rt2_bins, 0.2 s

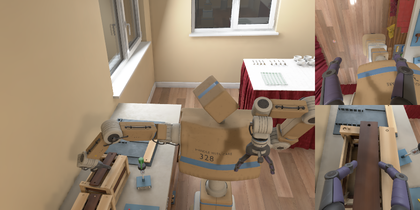R 36 -670 169, -62 10 -78, 9 99 5, 49, tips 0 -32 146, 0 33 146. L 250 132 439, 0 0 -100, 0 -100 0, 126, tips 0 75 146, 0 -74 147. Base. Camera 1132 -88 1271, -85 -17 -50, -17 98 -6

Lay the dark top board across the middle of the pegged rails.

0 128 128 125 130 127 128 185 128 128 128 128 128 128 128 128 128 128 128 128 0 128 128 128 128 128 128 128 128 128
